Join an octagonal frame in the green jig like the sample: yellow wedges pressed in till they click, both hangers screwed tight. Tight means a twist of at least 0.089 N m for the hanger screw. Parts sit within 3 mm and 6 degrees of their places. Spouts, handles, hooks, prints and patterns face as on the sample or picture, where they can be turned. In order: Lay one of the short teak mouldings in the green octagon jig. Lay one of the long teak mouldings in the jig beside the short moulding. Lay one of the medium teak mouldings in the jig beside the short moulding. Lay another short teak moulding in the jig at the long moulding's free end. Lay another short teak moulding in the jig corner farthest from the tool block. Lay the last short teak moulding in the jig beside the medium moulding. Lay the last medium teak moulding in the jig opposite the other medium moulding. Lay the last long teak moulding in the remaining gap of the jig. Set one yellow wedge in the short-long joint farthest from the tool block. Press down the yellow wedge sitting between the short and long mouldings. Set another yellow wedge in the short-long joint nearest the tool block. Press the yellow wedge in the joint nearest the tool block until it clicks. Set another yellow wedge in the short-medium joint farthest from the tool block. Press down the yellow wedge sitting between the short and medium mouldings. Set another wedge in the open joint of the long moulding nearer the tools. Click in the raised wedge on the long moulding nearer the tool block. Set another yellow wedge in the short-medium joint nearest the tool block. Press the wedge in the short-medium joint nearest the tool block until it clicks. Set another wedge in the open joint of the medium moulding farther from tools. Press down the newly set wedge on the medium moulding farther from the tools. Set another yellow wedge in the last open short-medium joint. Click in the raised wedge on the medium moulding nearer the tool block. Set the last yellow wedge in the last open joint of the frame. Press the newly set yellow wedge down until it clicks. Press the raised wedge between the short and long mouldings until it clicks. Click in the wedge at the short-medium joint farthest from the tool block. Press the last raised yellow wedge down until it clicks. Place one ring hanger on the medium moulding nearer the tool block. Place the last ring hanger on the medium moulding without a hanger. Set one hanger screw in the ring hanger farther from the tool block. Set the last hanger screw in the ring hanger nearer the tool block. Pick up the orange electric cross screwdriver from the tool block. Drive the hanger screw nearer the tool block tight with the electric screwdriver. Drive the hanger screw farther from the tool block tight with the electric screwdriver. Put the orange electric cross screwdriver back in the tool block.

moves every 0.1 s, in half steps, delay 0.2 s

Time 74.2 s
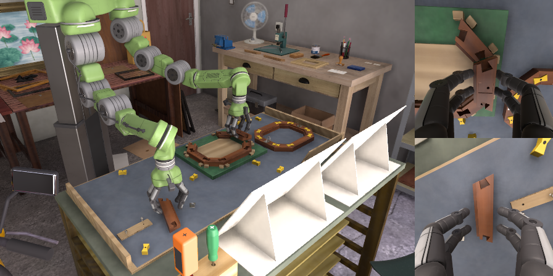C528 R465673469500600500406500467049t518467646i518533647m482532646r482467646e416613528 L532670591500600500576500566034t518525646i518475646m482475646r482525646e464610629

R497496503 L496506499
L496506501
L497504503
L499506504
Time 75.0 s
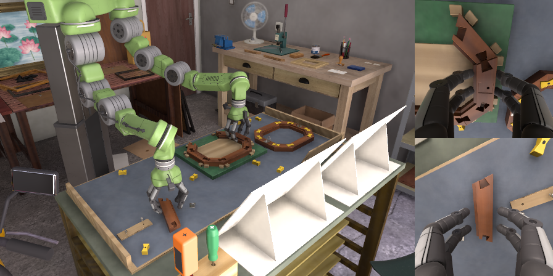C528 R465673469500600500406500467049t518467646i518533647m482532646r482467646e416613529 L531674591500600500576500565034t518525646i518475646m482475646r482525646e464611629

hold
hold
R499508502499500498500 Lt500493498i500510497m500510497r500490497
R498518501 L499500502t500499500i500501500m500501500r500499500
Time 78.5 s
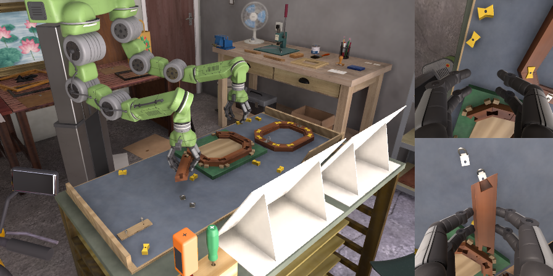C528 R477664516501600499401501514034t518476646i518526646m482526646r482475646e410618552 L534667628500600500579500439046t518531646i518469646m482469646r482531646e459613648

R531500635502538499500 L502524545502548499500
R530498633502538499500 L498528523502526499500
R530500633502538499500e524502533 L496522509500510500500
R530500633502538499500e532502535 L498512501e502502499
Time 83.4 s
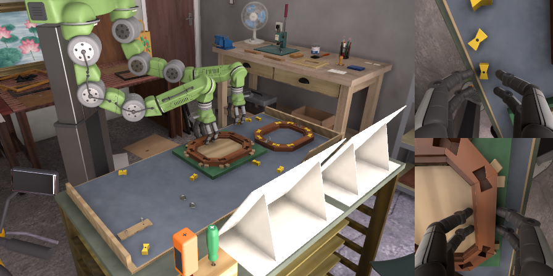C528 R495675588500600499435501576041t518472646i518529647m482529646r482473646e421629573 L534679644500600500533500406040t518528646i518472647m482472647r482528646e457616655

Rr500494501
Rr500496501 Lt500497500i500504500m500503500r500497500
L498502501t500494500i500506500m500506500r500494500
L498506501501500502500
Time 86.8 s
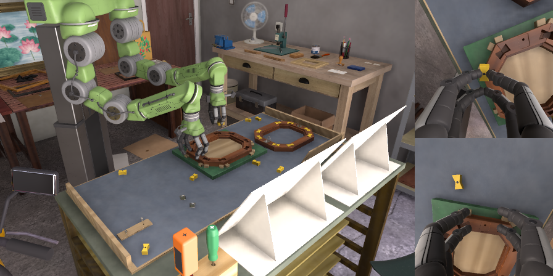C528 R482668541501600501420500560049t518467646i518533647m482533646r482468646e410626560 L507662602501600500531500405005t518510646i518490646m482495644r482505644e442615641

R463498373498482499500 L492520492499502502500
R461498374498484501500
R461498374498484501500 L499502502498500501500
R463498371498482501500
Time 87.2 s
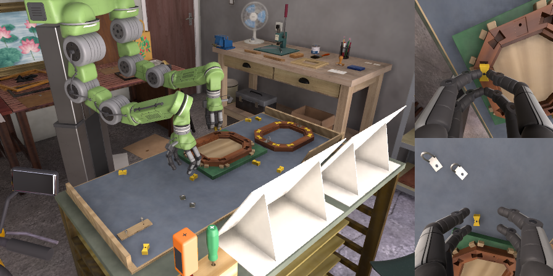C528 R474668515500600501413500549049t518467646i518533647m482533646r482468646e409623553 L504666598500600500530500405005t518510646i518490646m482495644r482505644e440617639

R463498371498482501500 L499500502
R463496371498482501500
R463496371496484499500
R465496373496484499500
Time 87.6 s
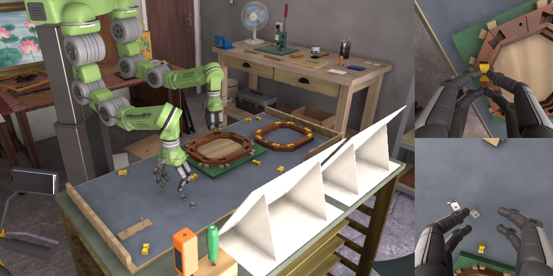C528 R467668488500600501408499538049t518467646i518533647m482533646r482468646e411620542 L504666598500600499530500405005t518510646i518490646m482495644r482505644e440617639

R463498373498482501500
R463496373498482501500
R464496375498484499500e513450411
R469496388498486499500e510452416 Le502496499
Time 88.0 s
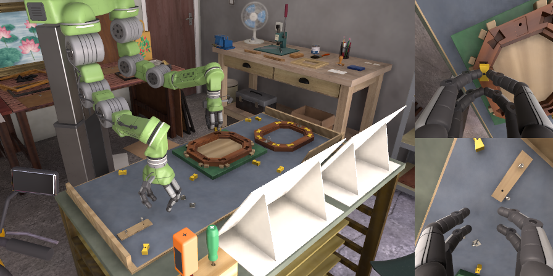C528 R459668462499600501404499527049t518467646i518533647m482533646r482468646e414614526 L505666598500600499530499405005t518510646i518490646m482495644r482505644e440617639

R474500404498486499500
R480512429496490499500
R487520452496494499500
R494524477
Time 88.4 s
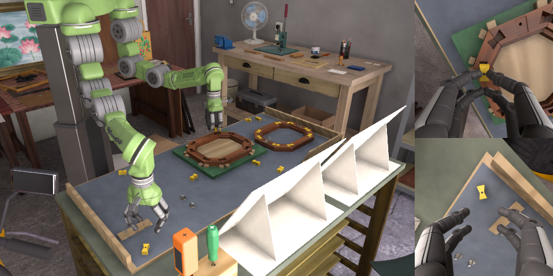C528 R453669440499600502401499517049t518467646i518533647m482533646r482468646e416605509 L505666598500600499530500405005t518510646i518490646m482495644r482505644e440617639

R498518492498498499500
R501510502
hold
hold
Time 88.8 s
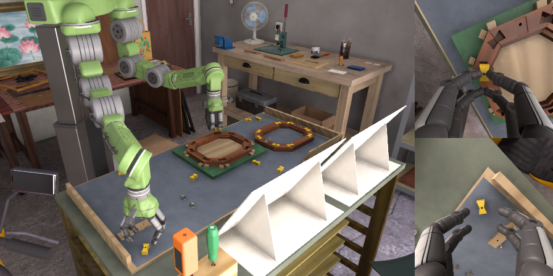C528 R451674435500600501401500515049t518467646i518533647m482533646r482468646e417603503 L505666598500600499530500405005t518510646i518490646m482495644r482505644e440617639

hold
R499498502
hold
L499498504
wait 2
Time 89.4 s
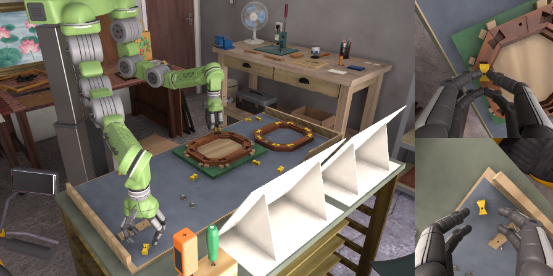C528 R452674435500600500401500514049t518467646i518533647m482533646r482468646e416604504 L505666598500600499530500405005t518510646i518490646m482495644r482505644e440617639

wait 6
L497510503
L497518505
L497518505
L499508504
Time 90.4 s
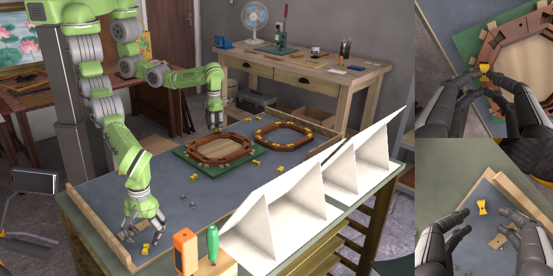C528 R452674435500600500401500514049t518467646i518533647m482533646r482468646e416604504 L505667598500600499530500405005t518510646i518490646m482495644r482505644e440617639

L499504502
L499502502
L499504502
L497504503
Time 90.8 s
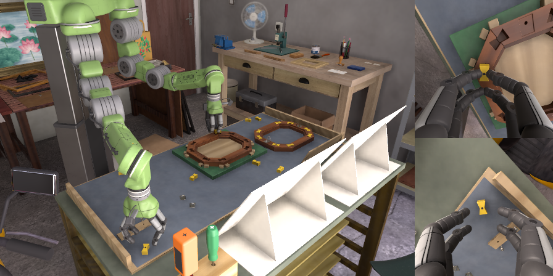C528 R452674435500600500401500514049t518467646i518533647m482533646r482468646e416604504 L505670598500600500530500405005t518510646i518490646m482495644r482505644e440618640

L497504503
L497504503
L499504502
Lt500483492i500523488m500518490
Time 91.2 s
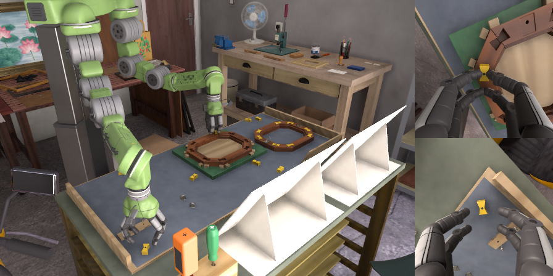C528 R452674435500600500401500514049t518467646i518533647m482533646r482468646e416604504 L504670598500600499530500405005t518510646i518490646m482495644r482505644e440619640

Li500524488r500481490
hold
Lt500487494i500518492m500514493r500486493
Lt500496498i500506498m500505498r500495498
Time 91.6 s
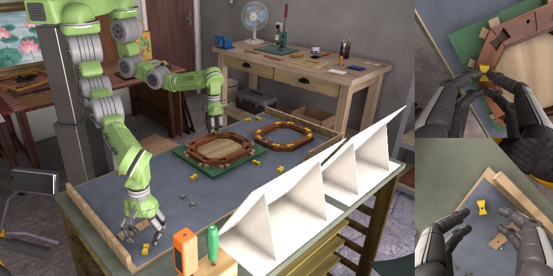C528 R452674435500600500401500514049t518467646i518533647m482533646r482468646e416604504 L505671598500600500530500405004t518510646i518490646m482495644r482505644e440619640

L497500503t500501500i500499500m500499500r500501500
Lt500501500m500499500r500501500
Lt500501500i500498500m500499500r500502500
Lt500502500i500498500m500498500r500502500
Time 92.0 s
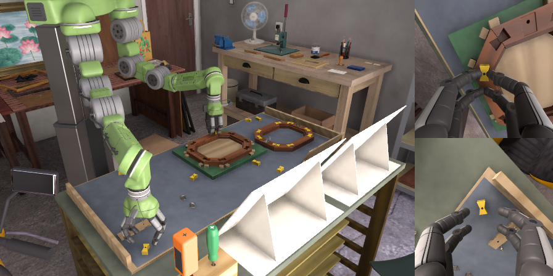C528 R452674435500600500401500514049t518467646i518533647m482533646r482468646e416604504 L505671598500600499530500405007t518512646i518489646m482494645r482506645e440619640

Lt500503500i500496500m500497500r500503500
L499494502t500503500i500496500
L499486502t500503500i500496500
Lt500501500m500497500r500503500
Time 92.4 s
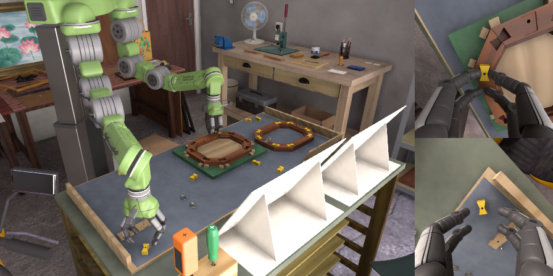C528 R452674435500600500401500514049t518467646i518533647m482533646r482468646e416604504 L504671599500600499530500405011t518514646i518487646m482491645r482509645e440619640

Lm500495501r500504501
L499498502r500505501
Lm500496501
Lt500498500i500502500m500500501r500500501
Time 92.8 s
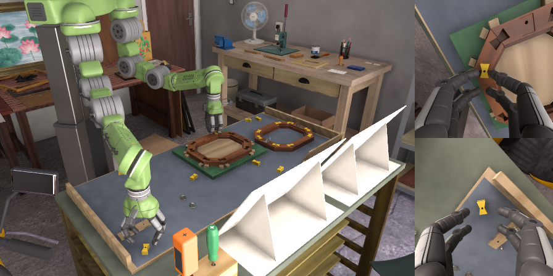C528 R452674435500600500401500514049t518467646i518533647m482533646r482468646e416604504 L504670599500600499530500405016t518516646i518484646m482488645r482513645e440618640

L507498504t500496500i500504500m500502501r500497501
L516496506501500498500m500503501r500497501
L521496507t500496500i500504500m500504500r500496500
L519498507t500496500i500504500m500505500r500495500
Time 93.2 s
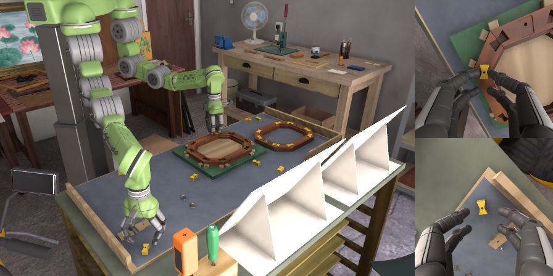C528 R452674435500600500401500514049t518467646i518533647m482533646r482468646e416604504 L506669599500600500530500405012t518514646i518486646m482486646r482513646e440618640

L510502506t500496500i500504500m500505500r500495500
L503504503t500496500i500504500m500505500r500495500
L499510502t500496500i500504500m500505500r500495500
L499516502t500496500i500504500
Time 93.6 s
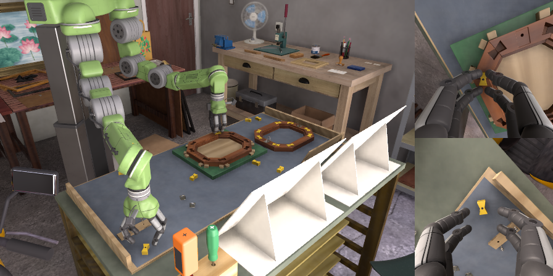C528 R452674435500600500401500514049t518467646i518533647m482533646r482468646e416604504 L509670599500600500530500405003t518509646i518490646m482491647r482508647e443617639

L497522503i500504500
L497530505t500497498i500505498m500507497r500494497
L497536505t500486492i500521489m500523488r500478488
L497540505t500490495i500514493m500516493r500485493
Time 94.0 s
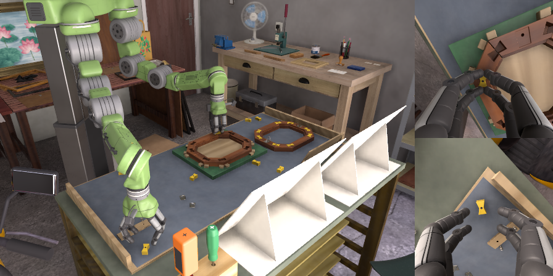C528 R451674435500600500401500514049t518467646i518533647m482533646r482468646e416604504 L509670599501600500530499405000t518506647i518492647m482493647r482506647e443618639

Li500514493m500516493r500484493
Lt500478487i500531480m500532480r500468480
Lt500468477i500543464m500545464r500456464
hold
Rt500502500i500497500m500498500r500502500 L496530507m500544465r500457465
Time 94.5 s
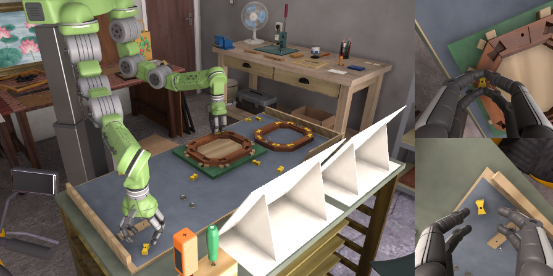C528 R451674435500600500401500514049t518467646i518533647m482533646r482468646e417604504 L509671599502600499530499405000t518504646i518494645m482495645r482505645e443618639

R501504504500492500500m500497500r500503500 L497504505t500480486i500531477m500532478r500468478
R501510504500486500500t500507499i500490498m500490498r500510498 L497476503500500500500t500502497i500505495m500505496r500495496
R501510504500482500500t500503500i500497500m500497500r500503500 L499462502t500518501i500484501m500483502r500517502
R499504504500482500500t500505499i500492498m500493499r500507499 L498458501t500519502i500481502m500481502r500519502
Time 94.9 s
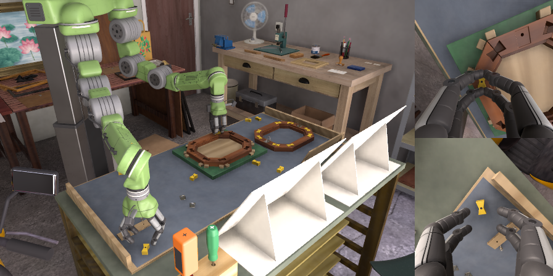C528 R451674435500600500401500513046t518469646i518531647m482532646r482469646e417604504 L509671599501600500530499405000t518504645i518494645m482495644r482504644e443618639

R495504505500488500500t500499501i500502501m500502501r500497501 L492476502
R495508504 L495488504
R499512502
R501512502
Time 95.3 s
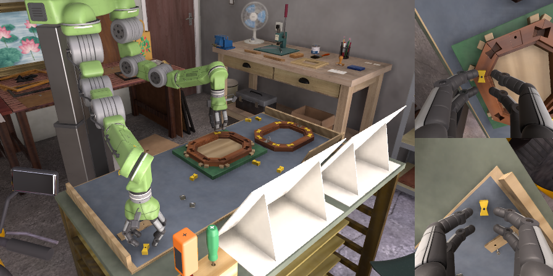C528 R452677435500600500400500501035t518473646i518525646m482525646r482475646e417604504 L509665599502600499530499405026t518522646i518480646m482480646r482520646e443616639

R501506502
hold
hold
L497498503499500498500
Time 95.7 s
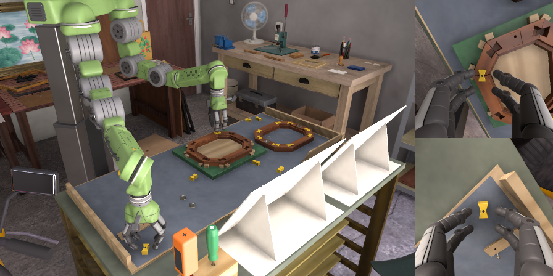C528 R452679435500600501400500501040t518471647i518528647m482528646r482471646e417605503 L509665599501600499530499405031t518524647i518476646m482476647r482523647e443616639

hold
hold
hold
hold
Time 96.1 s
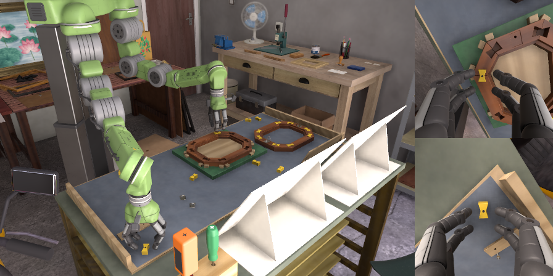C528 R452679435500600500400500501040t518471647i518528647m482528646r482471646e417605503 L509665599502600499530498405031t518524647i518476646m482476647r482523647e443616639

R500498506
R500496506
hold
hold
R497498505
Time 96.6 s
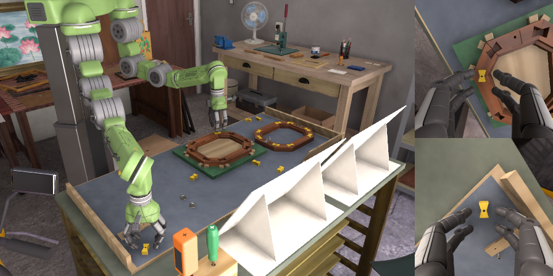C528 R452679435500600500400500501040t518471647i518528647m482528646r482471646e417605504 L509665599502600499530499405031t518524647i518476646m482476647r482523647e443616639

hold
R497500503t500506500i500495500m500495500r500504500
R496504501498498501500
R496506501t500506500i500495500r500504500
Rt500506500i500495500m500495500r500504500
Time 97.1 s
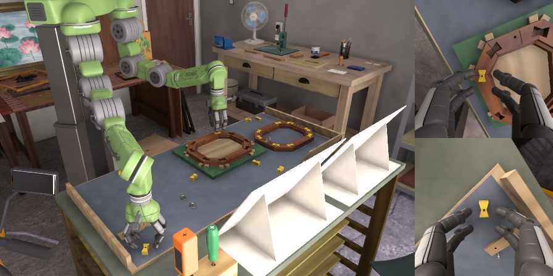C528 R452679435500600500400500501039t518472647i518527647m482528646r482472646e417605504 L509665599502600499530498405031t518524647i518476646m482476647r482523647e443616639

R499498502499500498500t500506500i500495500m500496500r500504500
Rt500506500i500495500m500496500r500504500
Rt500506500i500495500m500496500r500504500
Rt500506500i500495500m500496500r500504500
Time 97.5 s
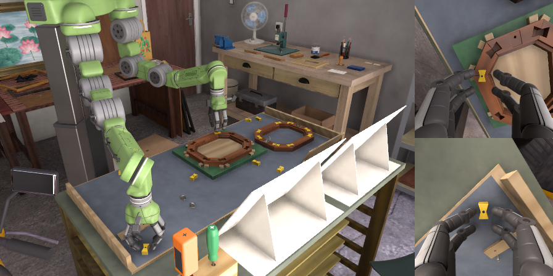C528 R452680435500600500400500500024t518481647i518521647m482521646r482477646e417606504 L509665599502600499530498405031t518524647i518476646m482476647r482523647e443616639

Rt500506500i500495500m500496500r500504500
Ri500495500m500496500r500504500
Ri500495500m500496500r500504500
Ri500499499m500496500r500504500
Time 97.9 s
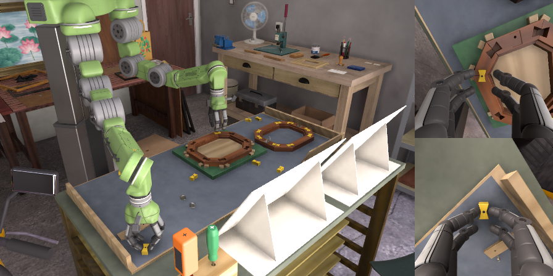C528 R452680435500600500400500500011t518488647i518516647m482517646r482481646e417606504 L509665599502600499530498405031t518524647i518476646m482476647r482523647e443616639

Ri500500499m500495500r500504500
Rr500504500
Rm500497500r500504500
Rt500507497i500491497m500492497r500507497
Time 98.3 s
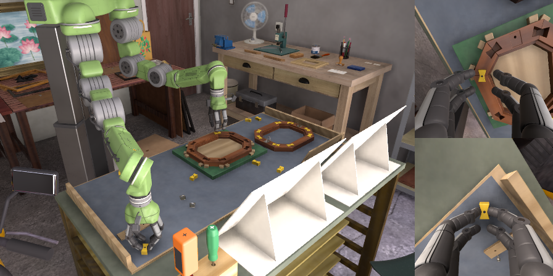C528 R452680435500600500400500500009t518489647i518514647m482512646r482486646e417606504 L509665599502600499530498405031t518524647i518476646m482476647r482523647e443616639

Rt500518491i500475488m500478488r500522488
R497490505t500524486i500467481m500470481r500529482 L500494506500502500500t500505500i500495500m500495500r500505500
R497478505t500520489i500472485m500479487r500521488 L506484515500504500500
R501456510500502500500t500518491i500474487m500481490r500518491 L519480532500510500500
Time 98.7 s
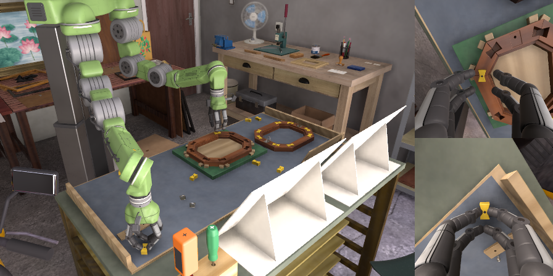C528 R452680435500600500400500500005t518492646i518513646m482505644r482494643e417606504 L509665599502600499530499405032t518524647i518476646m482476647r482524647e443616639

R510430520500506500500t500516492i500475488m500483491 L531486552500518500500
R522422542500512500500i500476488r500517492 L545494575501526502500
R534430563500520500500t500516492i500477489m500484491r500516492 L559498594502532501500
R546452585501528502500t500515493i500478490m500485492r500515493 L569498608502536499500
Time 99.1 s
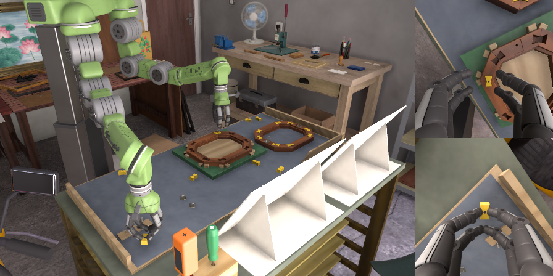C528 R453670438500600499400500503004t518492646i518513646m482504644r482494643e416605506 L514662606502600499521499402041t518529647i518471646m482472647r482528647e445614641

R559474602502534501500t500514493i500479490m500486492r500514493 L574498612502538499500
R565492615502538499500t500514494i500480491m500486493 L575498614500540500500
R568498620502540499500t500513494m500487494r500513494 L572500613500540500500
R568500620502540499500i500481491m500488494r500512494 L567506606502538499500
